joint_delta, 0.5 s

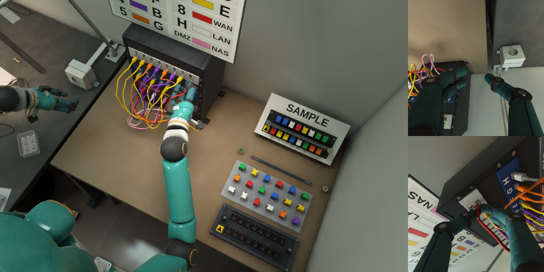R joints 46 22 -14 100 13 -46 -127, 678 -104 300, 94 33 -13, -29 50 -82, 10, tips 0 -4 144, 12 14 144, -12 32 146. L joints 66 82 -60 127 54 -60 -30, 503 253 197, 62 -12 -77, 19 98 1, 31, tips 0 25 145, 12 -23 147, -12 -24 147. Torso joints 480. Base. Camera 162 -395 1171, 40 17 -90, 46 -89 3

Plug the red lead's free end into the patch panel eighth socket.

R461403516481296582541490t500516491i500476488m500500500 L500499499499500500500501t500500500i500500500m500500500 B500500500
